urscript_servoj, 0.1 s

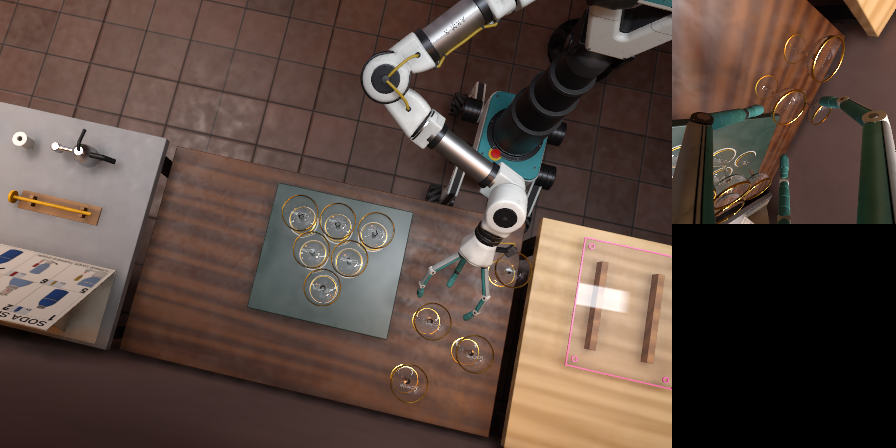R joints 65 46 -94 114 22 -76 92, 658 -183 173, 64 -12 -76, 75 -14 65, 105, tips 0 -42 200, 58 33 200, -59 34 200. Torso joints 442. Base. Camera 780 -413 1517, -16 -5 -99, -28 96 -1
servoj([1.1305, 0.7958, -1.6400, 1.9859, 0.3870, -1.3252, 1.6085])
rq_move(102)
set_thumb([0.000, -0.042, 0.200])
set_index([0.058, 0.033, 0.200])
set_middle([-0.059, 0.034, 0.200])
set_torso([0.442])
set_base([0.000, 0.000, 0.0000])

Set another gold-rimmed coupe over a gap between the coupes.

servoj([1.1544, 0.7266, -1.6534, 1.8625, 0.4024, -1.1244, 1.4399])
set_index([0.059, 0.034, 0.200])
